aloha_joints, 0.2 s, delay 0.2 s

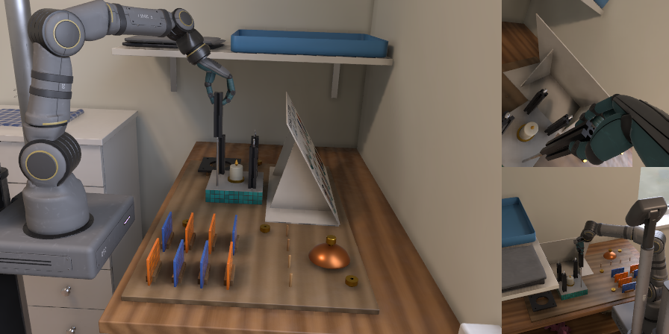R joints -7 2 45 93 -31 64 58, 384 293 1098, -2 1 -100, 100 4 -2, 16, tips 13 25 104, 21 53 105, 5 53 105. Torso joints 495. Base. Camera 544 -898 1344, -5 94 -34, 100 7 3
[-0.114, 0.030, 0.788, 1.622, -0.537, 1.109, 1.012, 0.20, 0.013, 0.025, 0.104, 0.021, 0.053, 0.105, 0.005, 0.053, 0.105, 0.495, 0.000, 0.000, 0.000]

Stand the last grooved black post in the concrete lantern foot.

[-0.108, 0.018, 0.783, 1.655, -0.521, 1.078, 1.008, 0.01, 0.015, 0.041, 0.099, 0.019, 0.044, 0.102, 0.005, 0.046, 0.102, 0.495, 0.000, 0.000, 0.000]
